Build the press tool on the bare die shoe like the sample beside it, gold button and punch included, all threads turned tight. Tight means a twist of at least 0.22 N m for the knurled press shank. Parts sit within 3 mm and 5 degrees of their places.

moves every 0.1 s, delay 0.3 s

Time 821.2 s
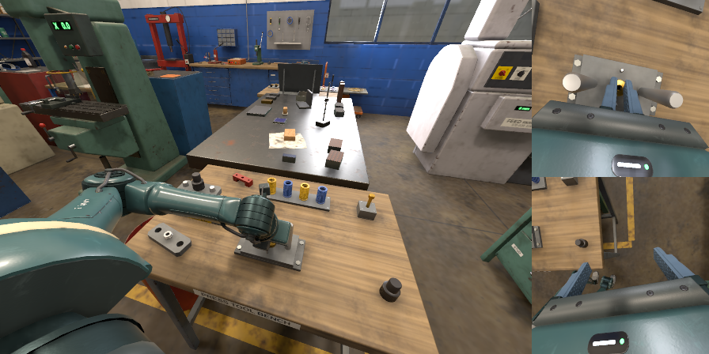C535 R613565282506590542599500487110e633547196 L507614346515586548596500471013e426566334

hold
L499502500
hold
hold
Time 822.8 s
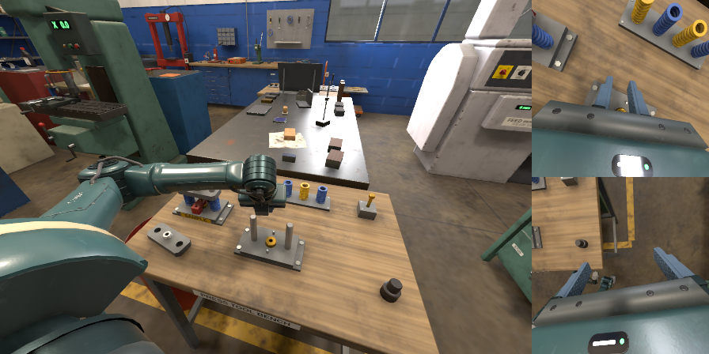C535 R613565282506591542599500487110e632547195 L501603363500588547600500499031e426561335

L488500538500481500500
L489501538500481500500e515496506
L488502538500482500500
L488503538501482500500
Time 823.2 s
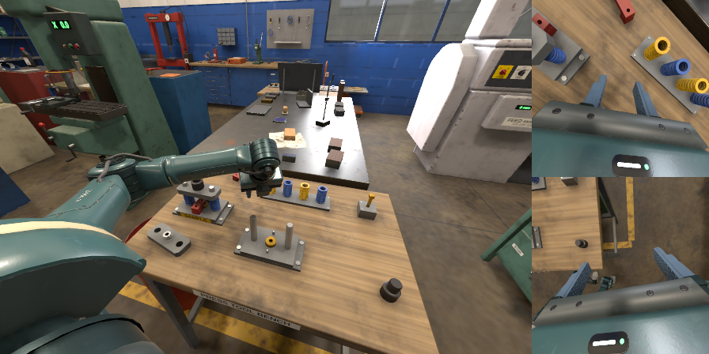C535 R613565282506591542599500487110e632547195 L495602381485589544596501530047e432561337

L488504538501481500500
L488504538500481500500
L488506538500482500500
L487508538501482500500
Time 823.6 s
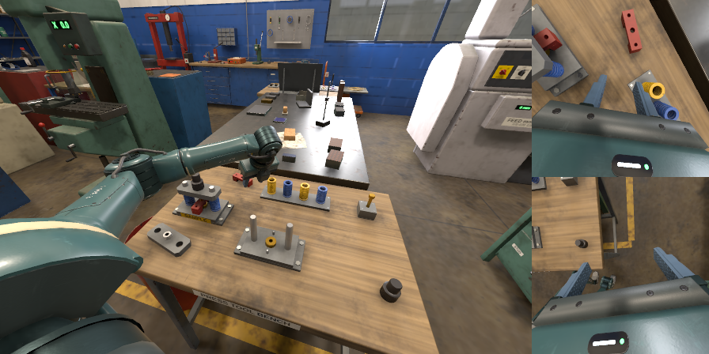C535 R613565282506591542599500487110e632547195 L490603397474589538584501554047e440560340

L487513535501484500500
L487516532501487500500
L490516523500492500500
L494513513500496500500
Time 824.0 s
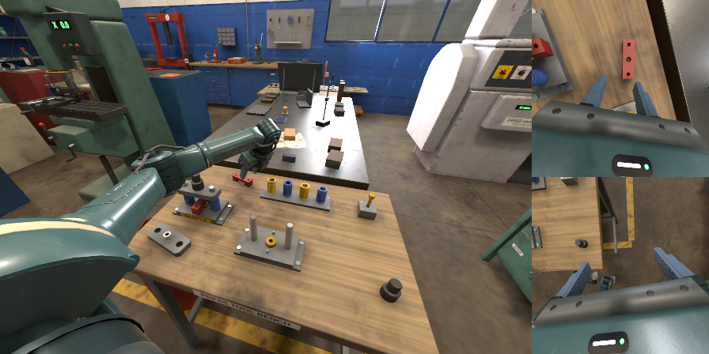C535 R613565282506591542599500487110e632547195 L485606410466589530569502573047e450559342

L497509505
L499506502
hold
hold
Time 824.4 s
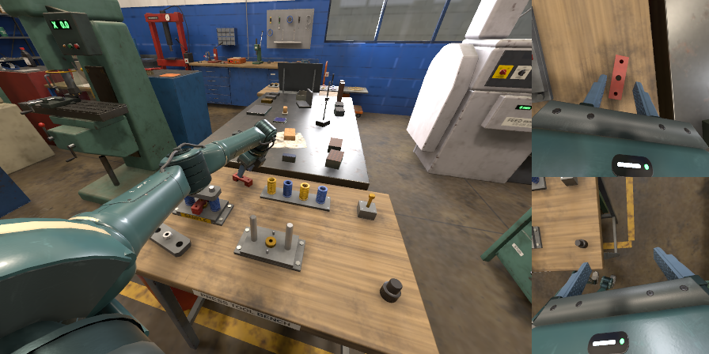C535 R613565282506591542599500487110e632547195 L480613420462589525558502582047e463558342

L500500500
hold
hold
hold
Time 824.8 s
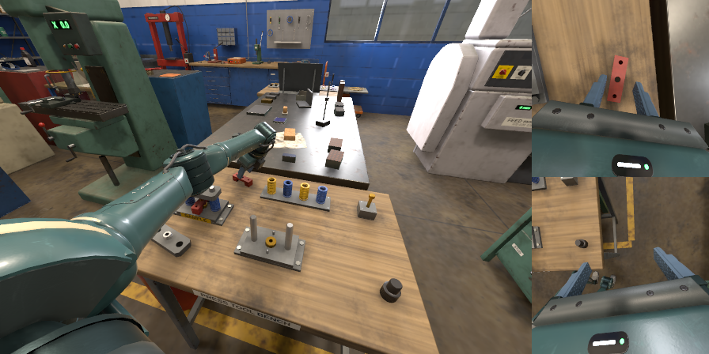C535 R613565282506591542599500487110e632547195 L480614420462589525558502581047e463558342

hold
L497502500501499500500
L495505500
L493509500501499500500
L494512500502499500500
L496511500
L499508500
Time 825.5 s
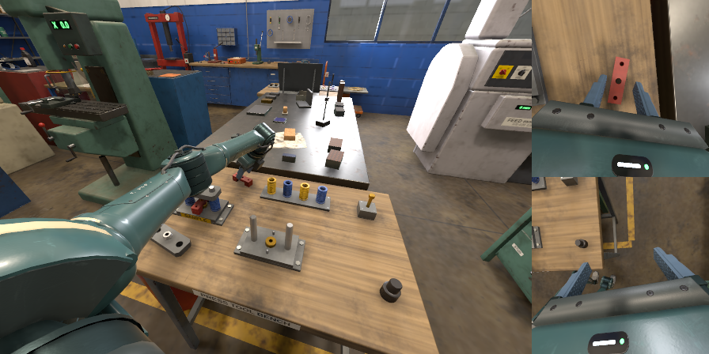C535 R613565282506591542599500487110e632547195 L479615420461589526557501582047e462560342

hold
L500502500
hold
L500500500500500500468
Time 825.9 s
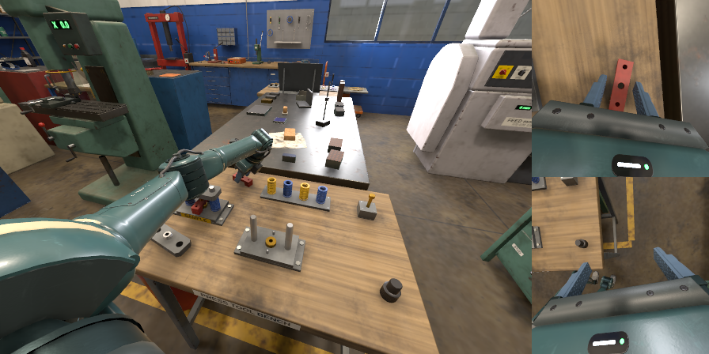C535 R613565282506591542599500487110e632547195 L477619420461588527556500583047e461561341

hold
hold
hold
hold
hold
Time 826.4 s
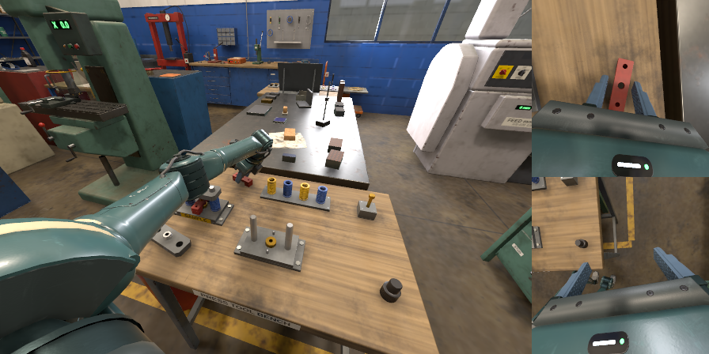C535 R613565282506591542599500487110e632547195 L477619420461588527557500582033e461561341

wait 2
L500496500
L500490499
L502481495500502500500
L504474489500504500500
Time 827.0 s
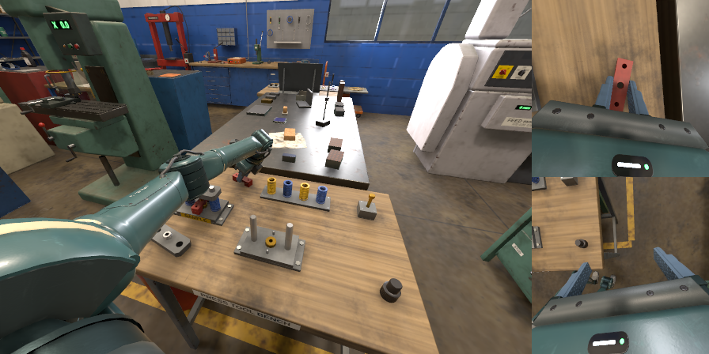C535 R613565282506591542599500487110e632547195 L477619420461588527557500583025e461561341

L508469479500508500500
L511469470500513500500
L513472462499517500500
L515475459499518500500
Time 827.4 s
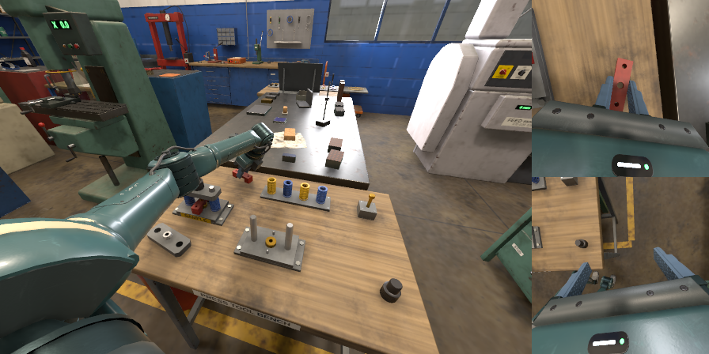C535 R613565282506591542599500487110e632547195 L479609416463588530562500579025e452559342

L516476458499518500500
L516478457500519500500
L516480456500519500500
L516481456499519500500
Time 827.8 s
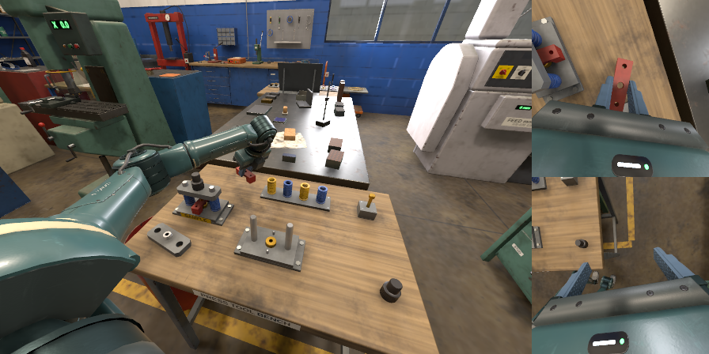C535 R613565282506591542599500487110e632547195 L485599402470588537577499564025e440558340

L516481456499519500500
L516482456500519500500
L517484455500519500500
L518486455499519500500
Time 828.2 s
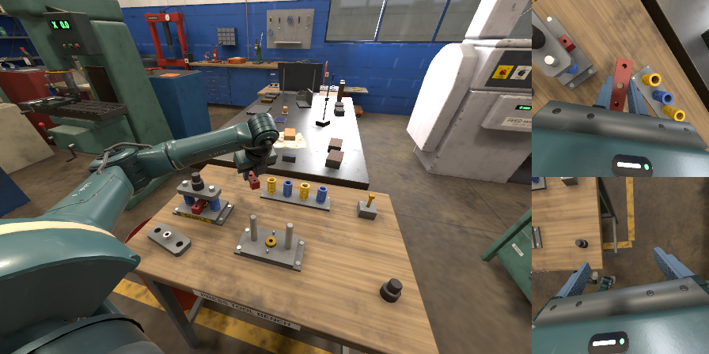C535 R613565282506591542599500487110e632547195 L492590382483588544593499537025e430556338

L518491454499519500500e500491501
L518498454500519500500e500489502
L517509456500519500500
R500500500 L515520459499519500500
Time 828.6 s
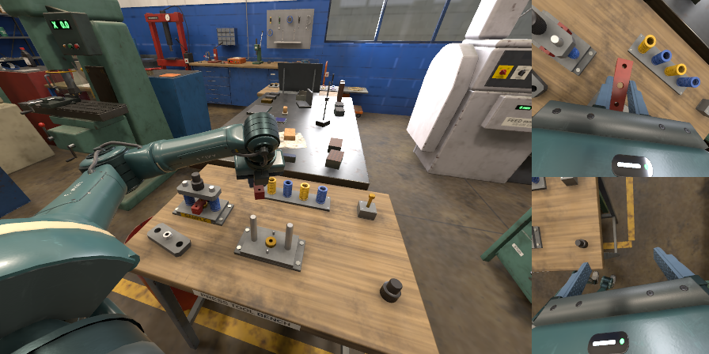C535 R613565282506591542599500487110e632547195 L499585363495588547599500511025e429554337

L513532468499518500500
L509539478499516500500
L505538487499511500500
L502530493500506500500
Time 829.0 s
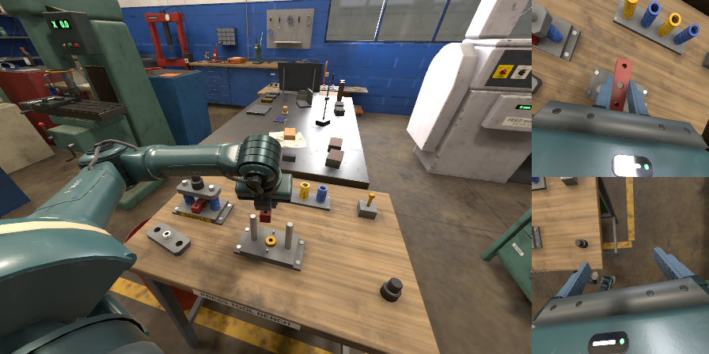C535 R613565282506591542599500487110e632547196 L505592347508588547599500484025e429555337

L501519498500503500500
L500510500
L500505500
hold
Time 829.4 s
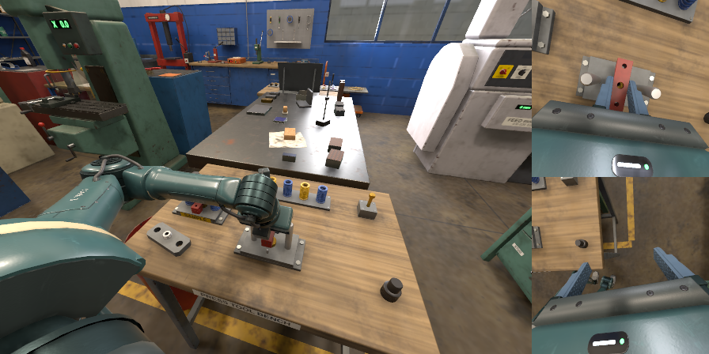C535 R613565282506591542599500487110e632547196 L507605343513588545596500473025e427560335

hold
L500499500
hold
hold
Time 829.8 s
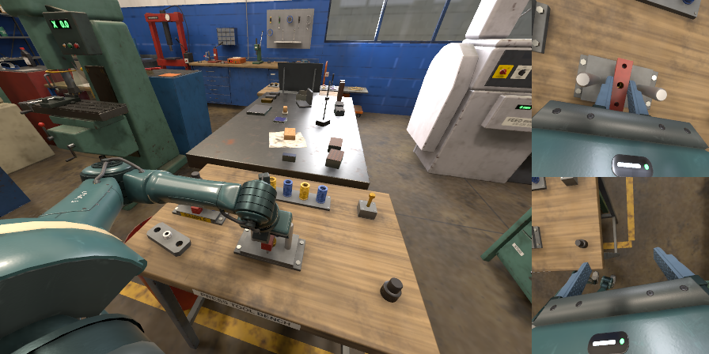C535 R613565282506591542599500487110e632547195 L507606344513589545596500473025e426561335

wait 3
L500500499
L500502499501500499500
L500503499
L500504500
L500504500
L500504500501500499500
L500504499
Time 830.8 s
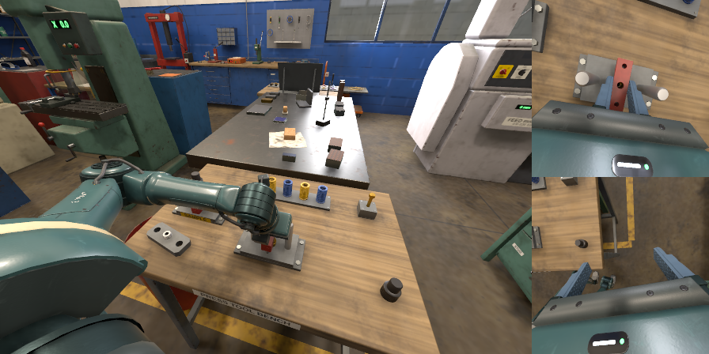C535 R613565282506591542599500487110e632547195 L507607343513588545596499473025e426561335

L500504499
L500505500
L500505500
L500505500
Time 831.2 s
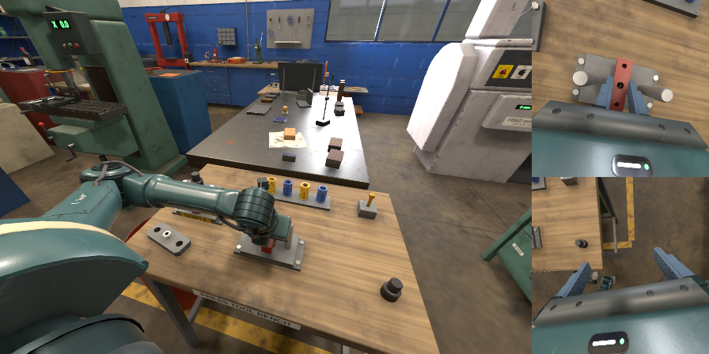C535 R613565282506591542599500487110e632547196 L507610343514588546596499473025e426562334

L500504499
L500504499
L500503500
L500503500
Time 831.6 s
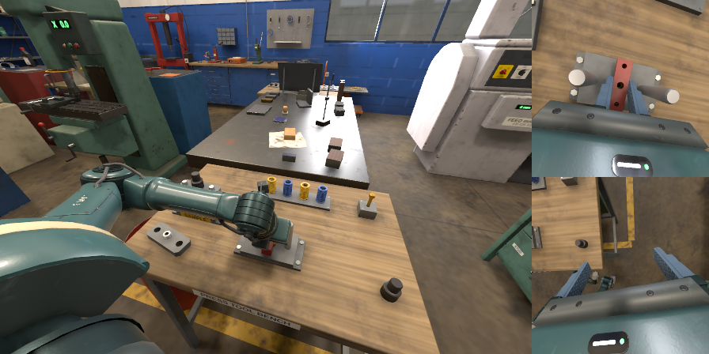C535 R613565282506591542599500487110e632547195 L507612343514588546596499473025e425563334

L500499500
hold
L500499500
hold
hold
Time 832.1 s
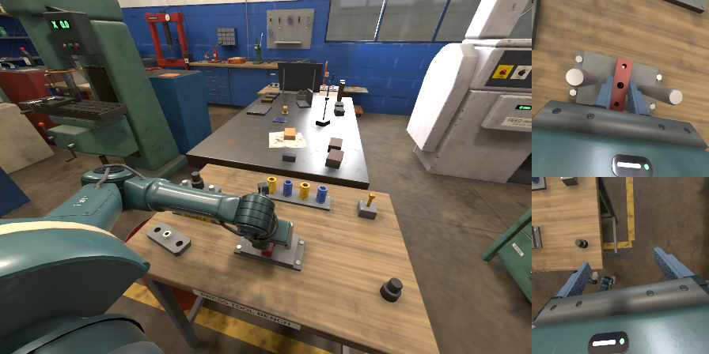C535 R613565282506591542599500487110e632547196 L507613343514588546596499473025e426564334

hold
L500500500500500500512
hold
hold
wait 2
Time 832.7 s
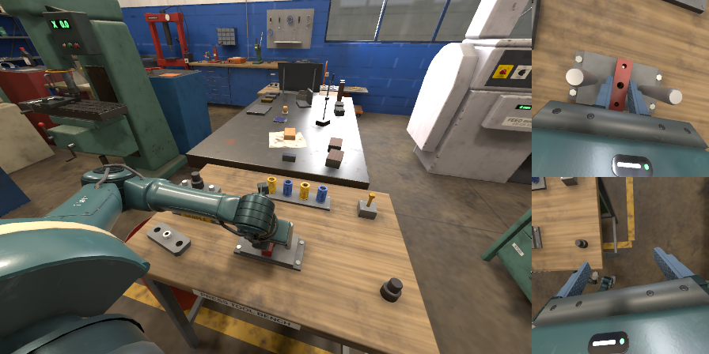C535 R613565282506591542599500487110e632547196 L507612343514588546596499473035e425564334

hold
L500494500
L500486500
L501476502500503501500
L501468506499507501512
L504462517498513501500
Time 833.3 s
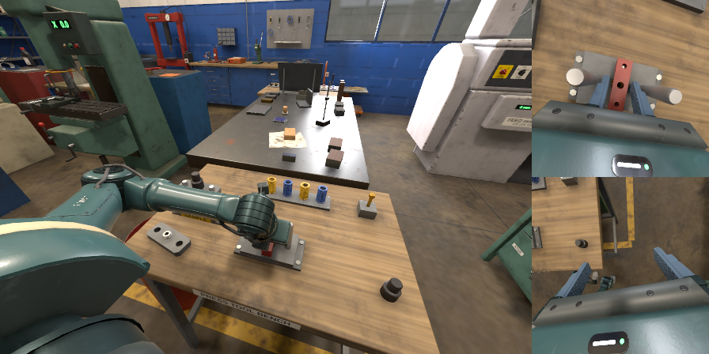C535 R613565282506591542599500487110e632547196 L507611343514588546596499473037e426563334

L507462529497517501500
L510471540497519502500
L512483548497519502500
L513494552498520502500
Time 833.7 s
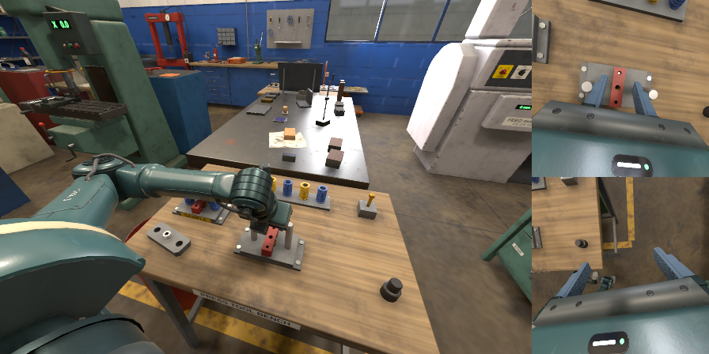C535 R613565282506591542599500487110e632547196 L508597348519589542592499460049e423555335

L514501553498520502500
L514506552498520503500
L514510552499519503500
L514514550499518503500
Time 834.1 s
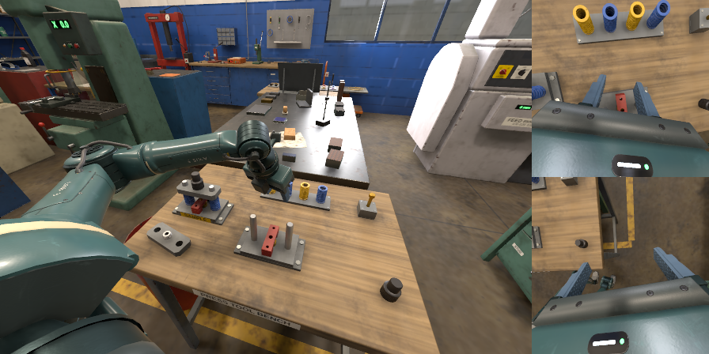C535 R613565282506591542599500487110e632547196 L512591368527591531577499436049e426553337

L513517544499516503500
L510517531500511502500
L507516518501505501500
L504512507
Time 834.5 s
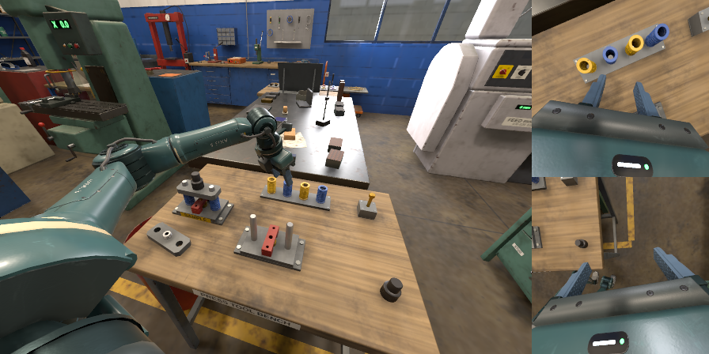C535 R613565282506591542599500487110e632547196 L517594387530593522560499420049e436554340

L502507502
hold
L500502500500500500500
L500501500
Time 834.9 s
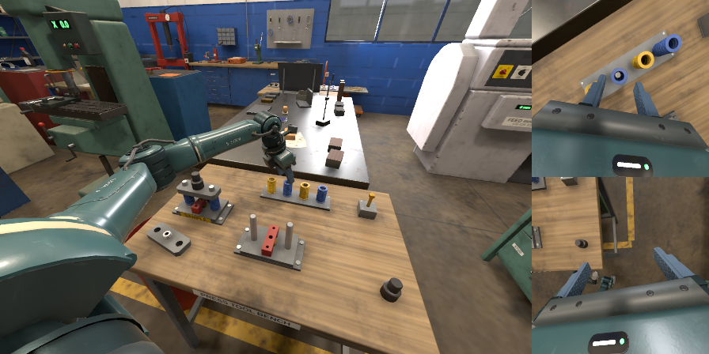C535 R613565282506591542599500487110e632547196 L521601396531593518552500414049e444556341

hold
hold
hold
hold
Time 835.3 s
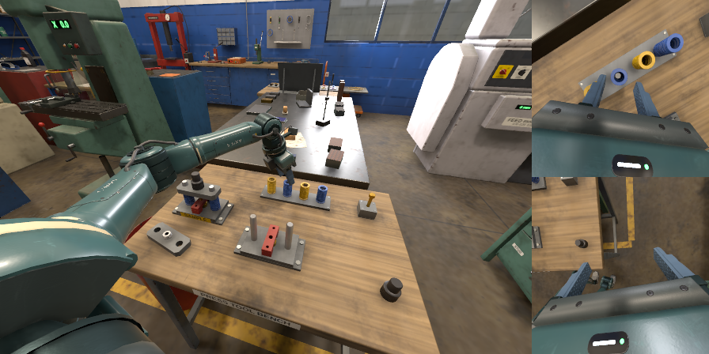C535 R613565282506591542599500487110e632547196 L521601396531593518552500414049e444556341

L503503503
L506508505
L507516506
L505521505
L502519503
L501512500
L501505500
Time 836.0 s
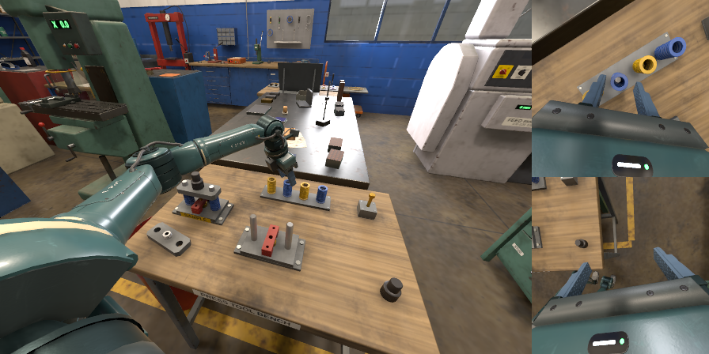C535 R613565282506591542599500487110e632547196 L523606398531593518552500414049e447558341

hold
L500501500
L500500500500501500473
hold
